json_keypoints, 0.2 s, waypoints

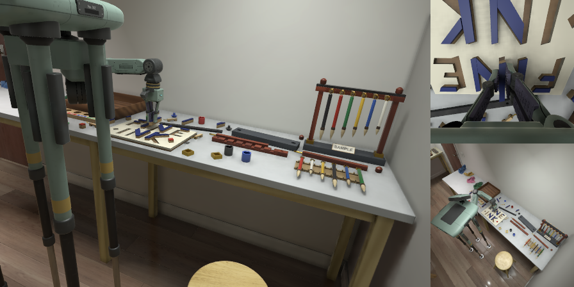R 491 -178 869, 0 0 -100, 25 97 0, 12. Base. Camera -710 -598 1243, 93 8 -36, 12 -99 8
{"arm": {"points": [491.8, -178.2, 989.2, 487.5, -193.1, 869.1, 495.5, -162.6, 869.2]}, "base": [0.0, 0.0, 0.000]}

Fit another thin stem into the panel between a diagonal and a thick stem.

{"arm": {"points": [492.1, -178.2, 985.5, 489.4, -187.8, 865.5, 494.4, -168.4, 865.5]}, "base": [0.0, -0.1, 0.000]}
